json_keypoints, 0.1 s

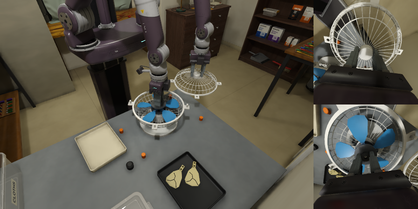R 393 -74 141, -1 0 -100, -42 91 0, 25. L 393 222 147, -1 0 -100, 79 61 -1, 41. Base. Camera 783 -473 632, -52 52 -68, 71 70 -2
{"right": {"points": [393.7, -73.9, 261.3, 402.6, -94.6, 141.3, 383.5, -53.9, 141.3]}, "left": {"points": [393.9, 222.8, 266.8, 416.8, 240.9, 146.4, 368.7, 203.6, 147.1]}, "base": [0.0, 0.0, 0.000]}

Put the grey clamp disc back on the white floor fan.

{"right": {"points": [393.8, -74.4, 255.4, 397.4, -83.7, 135.4, 388.9, -65.6, 135.4]}, "left": {"points": [393.9, 222.9, 267.1, 412.8, 238.0, 146.8, 372.5, 206.7, 147.4]}, "base": [0.0, 0.1, 0.000]}
